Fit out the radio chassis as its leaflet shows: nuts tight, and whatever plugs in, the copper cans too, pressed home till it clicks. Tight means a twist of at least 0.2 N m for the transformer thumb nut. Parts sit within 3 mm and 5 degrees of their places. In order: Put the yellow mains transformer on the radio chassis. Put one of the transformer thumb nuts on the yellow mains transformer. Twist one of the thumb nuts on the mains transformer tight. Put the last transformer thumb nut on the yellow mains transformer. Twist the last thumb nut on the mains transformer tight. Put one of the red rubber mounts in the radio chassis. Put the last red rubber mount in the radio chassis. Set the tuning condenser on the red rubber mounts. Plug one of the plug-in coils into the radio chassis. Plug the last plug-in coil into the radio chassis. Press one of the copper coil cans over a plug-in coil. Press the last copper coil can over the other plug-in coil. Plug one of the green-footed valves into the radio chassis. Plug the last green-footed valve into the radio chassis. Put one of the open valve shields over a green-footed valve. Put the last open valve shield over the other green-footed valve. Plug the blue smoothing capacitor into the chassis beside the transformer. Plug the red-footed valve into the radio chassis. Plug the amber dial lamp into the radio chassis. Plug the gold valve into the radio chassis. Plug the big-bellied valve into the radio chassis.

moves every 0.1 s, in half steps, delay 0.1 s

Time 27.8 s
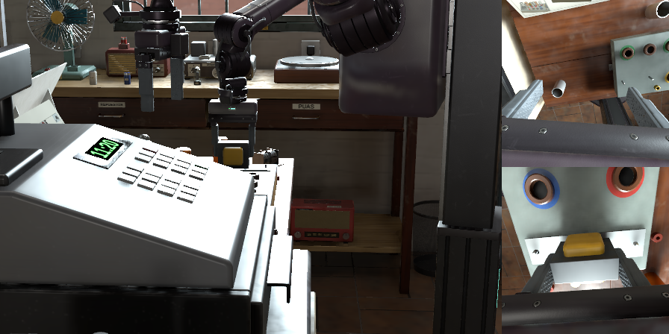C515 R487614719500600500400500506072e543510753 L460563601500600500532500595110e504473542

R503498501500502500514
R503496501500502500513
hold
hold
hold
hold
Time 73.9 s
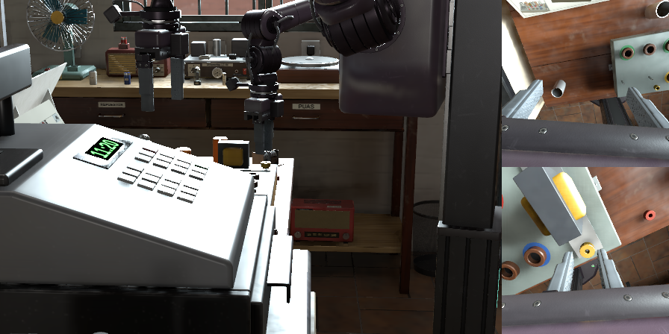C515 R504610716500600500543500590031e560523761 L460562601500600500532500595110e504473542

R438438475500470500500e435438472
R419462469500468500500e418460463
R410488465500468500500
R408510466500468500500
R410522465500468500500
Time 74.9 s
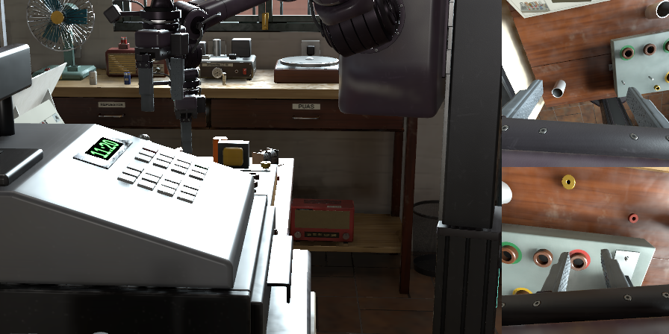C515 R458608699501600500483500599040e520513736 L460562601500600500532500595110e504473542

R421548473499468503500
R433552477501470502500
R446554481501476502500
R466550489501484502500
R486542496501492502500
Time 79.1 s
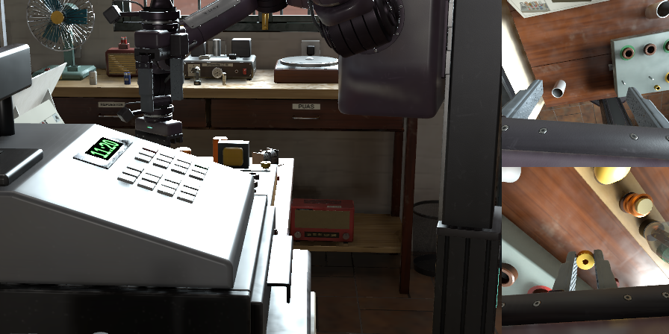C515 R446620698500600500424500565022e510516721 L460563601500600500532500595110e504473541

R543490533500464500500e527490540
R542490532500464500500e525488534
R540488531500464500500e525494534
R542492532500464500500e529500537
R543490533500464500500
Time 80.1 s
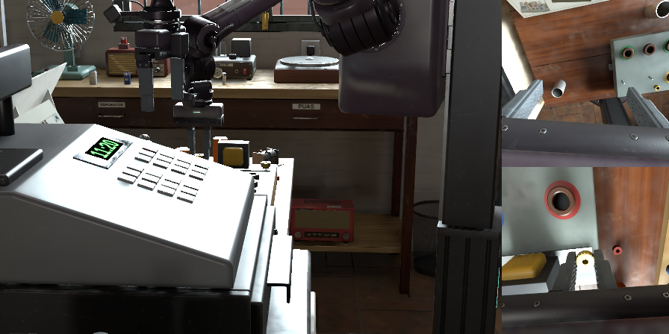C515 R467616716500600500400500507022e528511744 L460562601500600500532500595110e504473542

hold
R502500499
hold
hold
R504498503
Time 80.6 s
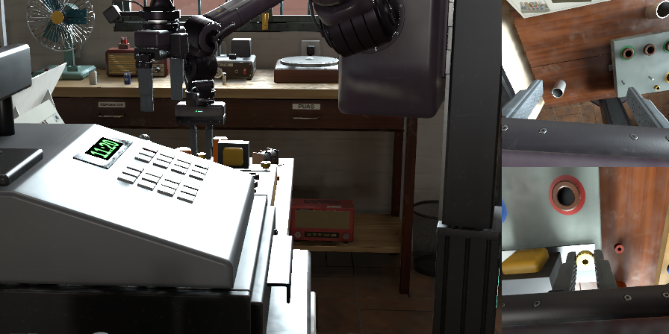C515 R468615716500600500400500506022e529511744 L460563601500600500532500595110e504473542

R503500505
R502502508
R502504508
R504504507
R504504507
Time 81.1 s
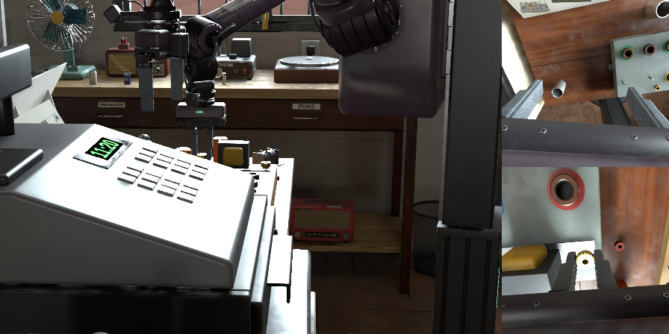C515 R468616718500600500400500506022e529512744 L460563601500600500532500595110e504473542

R504502507
R502502508
R503504505
R504506503
R503506501
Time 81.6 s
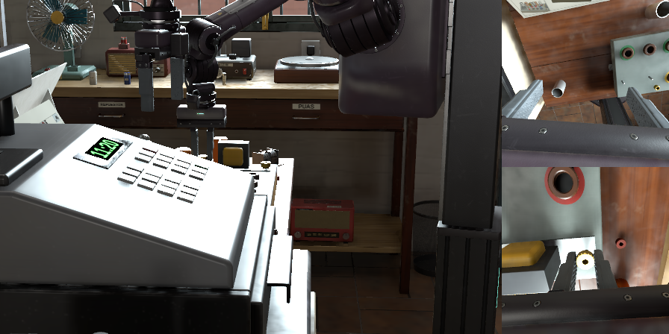C515 R469618719500600500400500506022e529512745 L460562601500600500532500595110e504473542

R502508499
R502508499
R503508501
R504506503
hold
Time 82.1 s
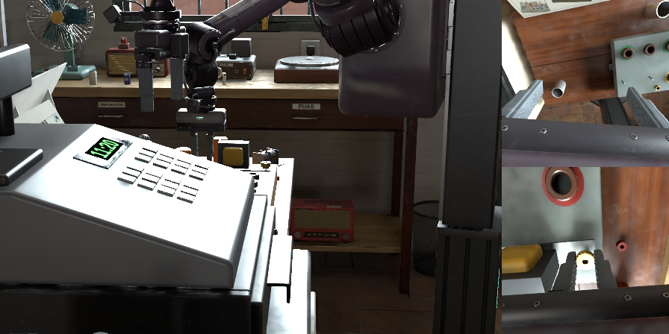C515 R468620719500600500400500506022e529514745 L460563601500600500532500595110e504473542

R504502503
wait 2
R504502503502546499500
R505502504502592499500e499520503
R505502504500606500500
R505502504502606499500
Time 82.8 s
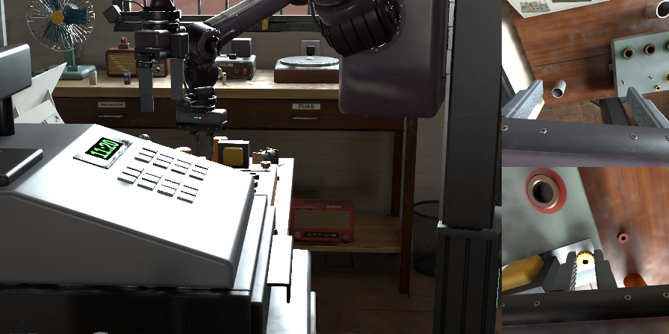C515 R468620719500600500408500539022e529516746 L460562601500600500532500595110e504473542

R505502504501608497500
R505502504499608498500e500520500
R505502504500608500500
R505502504501608497500
R505502504501608497500
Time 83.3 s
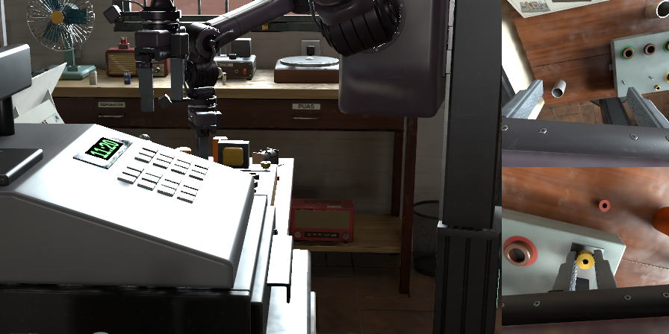C515 R468620719499600500485500599022e531522748 L460563601500600500532500595110e504473542

R505502504500600500515e499518503
R505502504500562500509
R505502504500522500500
hold
hold
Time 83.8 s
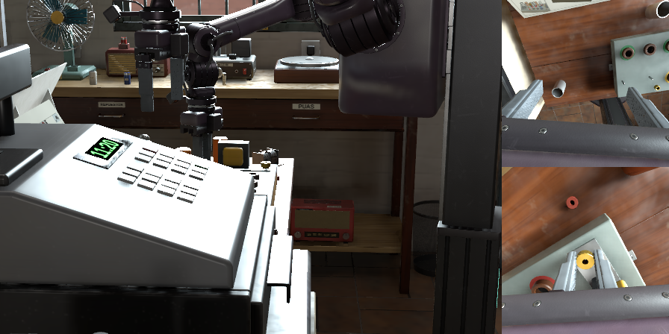C515 R468620719499600500551501586022e532525748 L460563601500600500532500595110e504473542

R503500501500500500500
R502498499
hold
hold
hold
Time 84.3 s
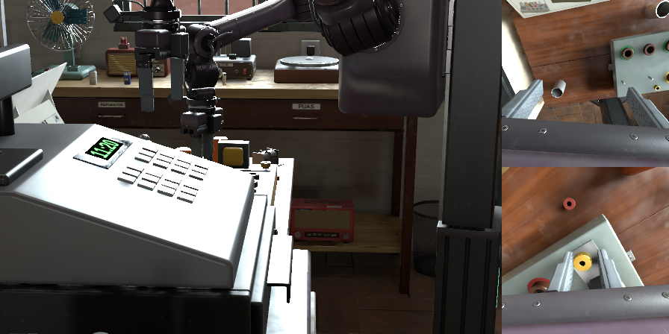C515 R469620720500600500551500586031e532525748 L460562601500600500533500595110e504473542

hold
hold
hold
R502498499
R501498497
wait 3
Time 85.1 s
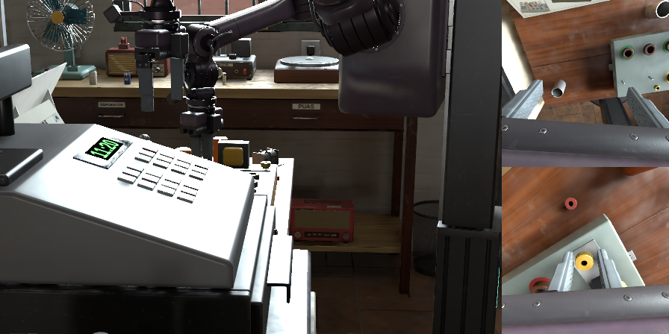C515 R468620719500600500551500586031e532525748 L460562601500600500532500595110e504473542

R502498499500454500500
R502498499500406500500
R502498499500392500500e488482491
R502498499498392501500
R502498499498392501500e492478493
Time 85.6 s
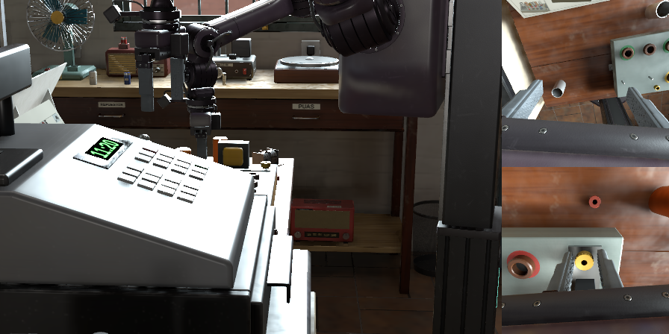C515 R468620719500600500487500599031e531523747 L460563601500600500532500595110e504473542

R504498500501392502500
R502498499501392502500
R502498499498392501500e490478490
R502498499498392501500
R502498499501392502500
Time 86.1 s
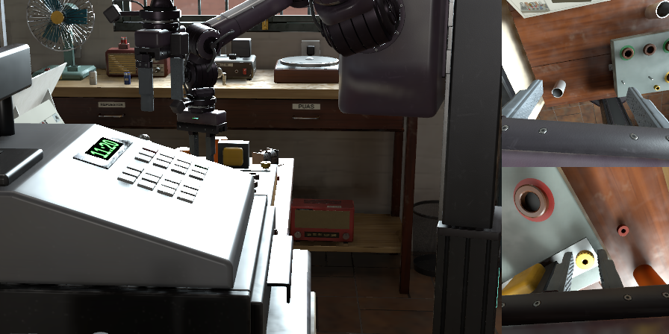C515 R468620719500600500408500538031e529517746 L460562601500600500532500595110e504473542

R503500501501390502500
R503498501498392501500e494494494
R502498499498392501500e496504497
R503500501501392502500e497508499
R503500501501392502500
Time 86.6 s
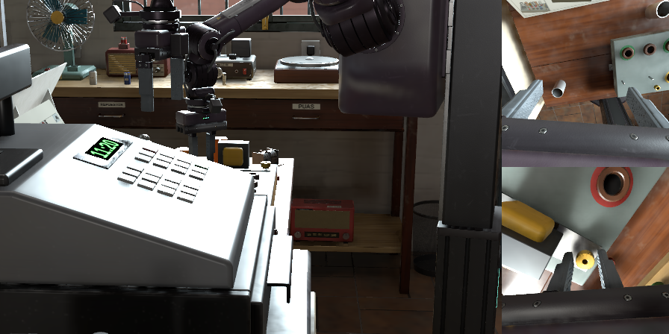C515 R468620719500600500421500439031e528513744 L460563601500600500532500595110e504473542

R502498499498392501500e496504497
R502496499498392501500
R504500500500392500500e496502497
R502498499501390502500e496504497
R503500501499392503500e496504497
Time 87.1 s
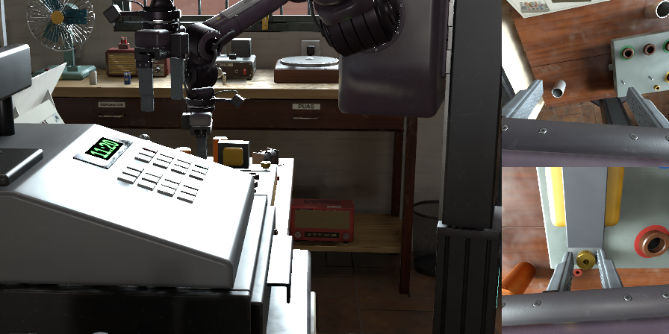C515 R468620719500600500513500401031e528513744 L460562601500600500532500595110e504473542

R503498501498392501500e497506499
R503498501500398500500e497506499
R502498499500438500500
R501498497500480500500
R502498499
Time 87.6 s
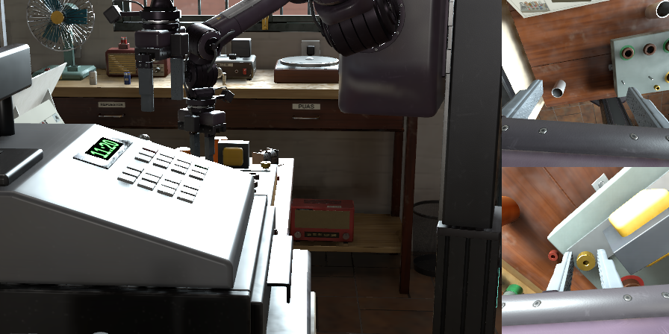C515 R468620719500600500580500440031e528514745 L460563601500600500532500595110e504473542

R503498501500500500478
hold
hold
R502500499
hold
hold
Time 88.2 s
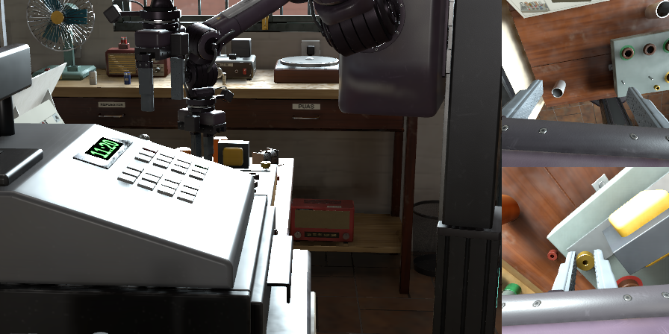C515 R468620719500600500580500440022e528514744 L460562601500600500532500595110e504473542

R500500500501508502500
R500500500501546502500
R500500500500588500500
R501500502500606500500
R501500502500610500500
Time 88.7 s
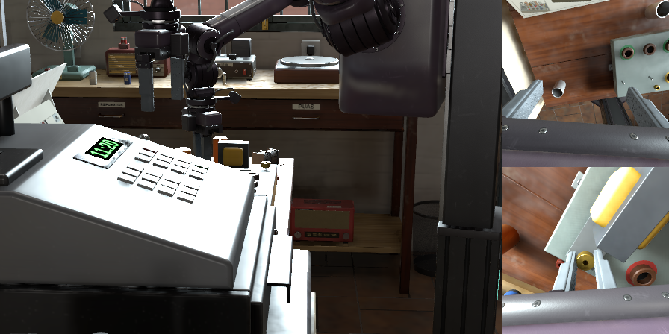C515 R468620719500600500546500411021e529516745 L460562601500600500532500595110e504473542

R501500502500610500500
R501500502500610500500e502516504
R501500502502610499500
R501500502502612499500
R502500504502610499500
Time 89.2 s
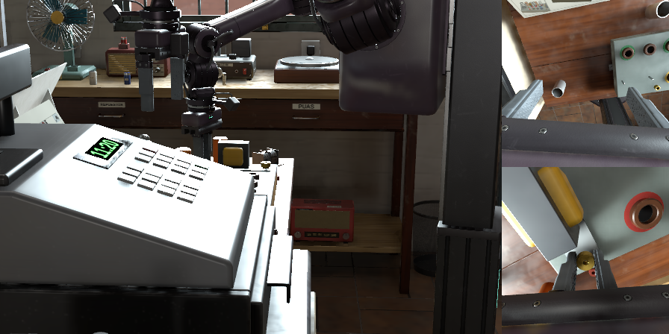C515 R468620719500600500447500415021e531522747 L460563601500600500532500595110e504472542

R502498504500610500500e499516503
R502498504502610499500e496504497
R502498504502610499500e494502497
R502498504502610499500e495498496
R502498504502610499500e495500496
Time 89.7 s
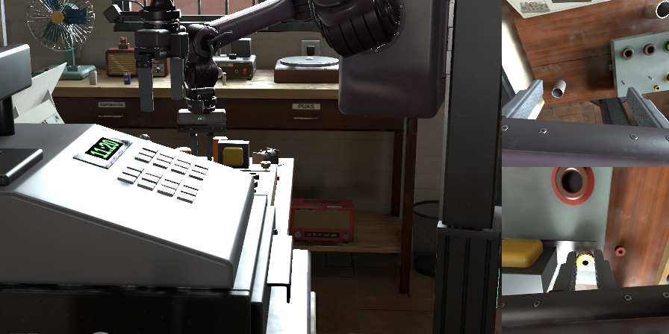C515 R468620719500600500400500504021e532525748 L460562601500600500533500595110e504473542

R502498504502610499500e493496495
R502498504501610497500
R504498503501610497500e495504496
R504498503500610500500e497500499
R504498503500610500500e497500499
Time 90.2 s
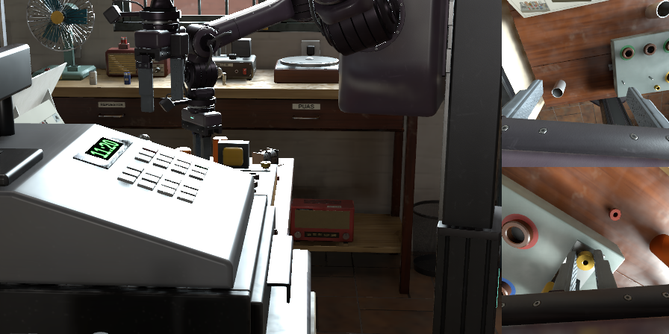C515 R468620719500600500454500589021e531525748 L460563601500600500532500595110e504473542

R504498503501610497500e494498497 Le496500505
R504498503501608497500
R504498503500600500515e500510500
R504498503500564500510
hold
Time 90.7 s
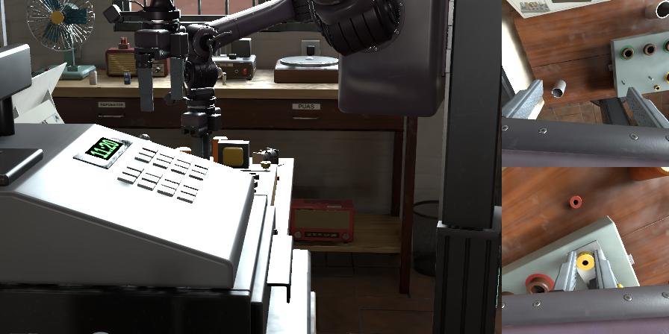C515 R468620719500600500547500588021e532526748 L460562601500600500532500595110e504473541

hold
hold
hold
hold
hold
R502498499500454500500
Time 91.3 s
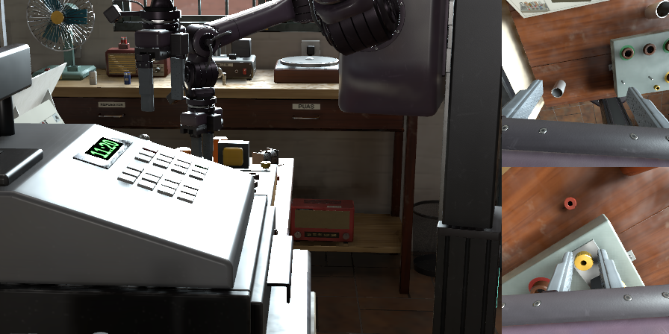C515 R468620719500600500551500586031e532526748 L460562601500600500532500595110e504473542

R502498499501408502500
R502498499499392503500
R504498498498392501500e492480493
R504500500500392500500
R502498499500390500500
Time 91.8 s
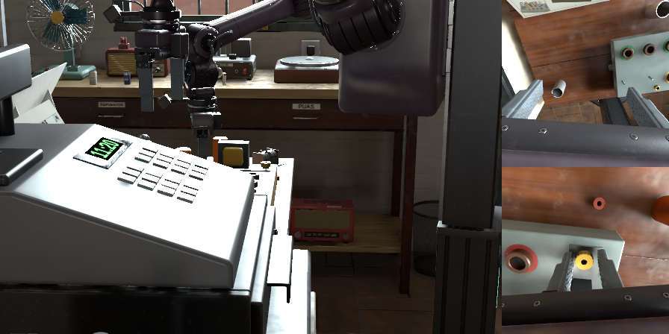C515 R468620719500600500477500597031e531523748 L460562601500600500532500595110e504473542

R502498499500390500500e486476487
R502498499499392503500
R502498499499392503500
R503498501500392500500
R502498499500392500500e488474486
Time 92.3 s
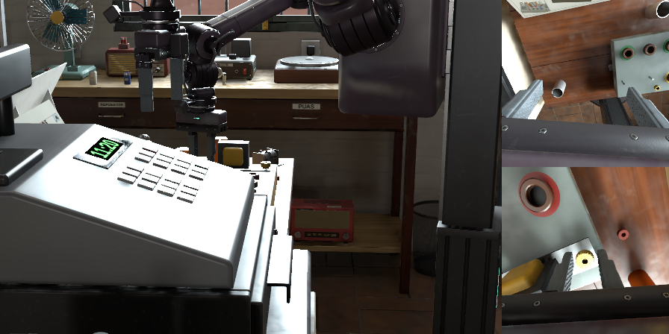C515 R468620719500600500404500528031e530517746 L460563601500600500532500595110e504473542

R502498499499392503500e493486492
R502498499499392503500e495498496
R504500500500392500500e496504497
R503498501500392500500
R502498499498392501500e496502497
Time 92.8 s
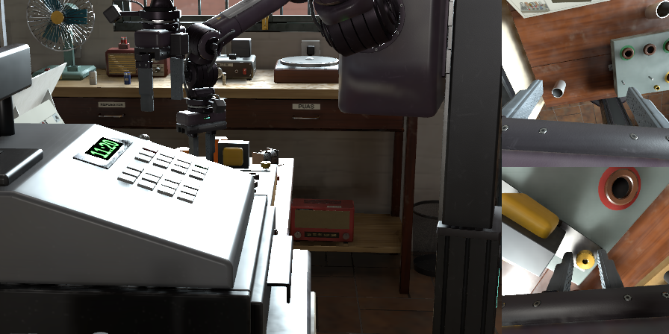C515 R468620719500600500427500431031e529514745 L460563601500600500532500595110e504473542

R502498499499390503500e497508499
R503500501501390502500e496504497
R502498499500392500500e496502497
R502498499498392501500
R503500501498392501500e496502497
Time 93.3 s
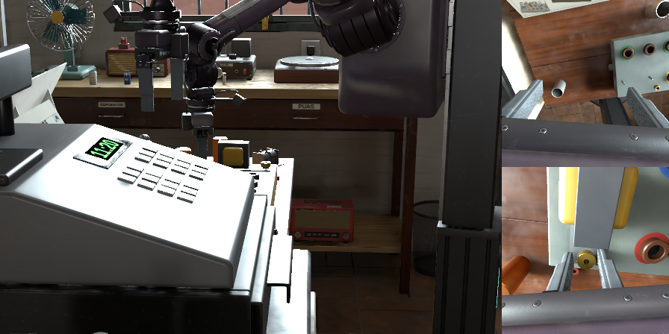C515 R468620719500600500523500403031e528514744 L460563601500600500532500595110e504473542

R503498501501400502500
R503498501500438500500
R502498499500478500500
hold
R502500499500502500478
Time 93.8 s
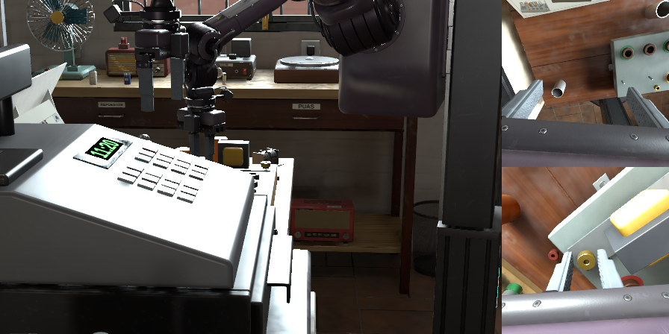C515 R468620719500600500581500441031e528512744 L460562601500600500532500595110e504473542

R503498501
hold
hold
hold
hold
